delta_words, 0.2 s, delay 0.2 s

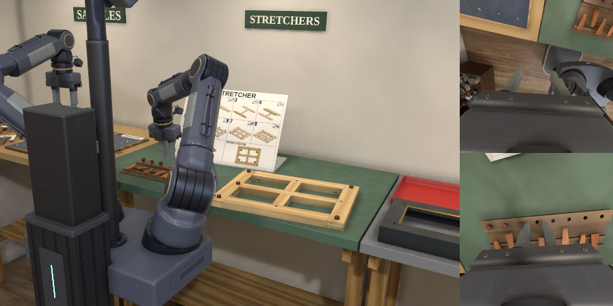R -211 500 1556, 9 99 15, 88 -1 -48, 26. L -547 321 1504, 0 100 0, 92 0 -39, 59. Base. Camera 560, 1 30 95, 100 -2 0

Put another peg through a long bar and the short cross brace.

R left 32 down 23 away 22 tipaway 0 L right 0 B500500500
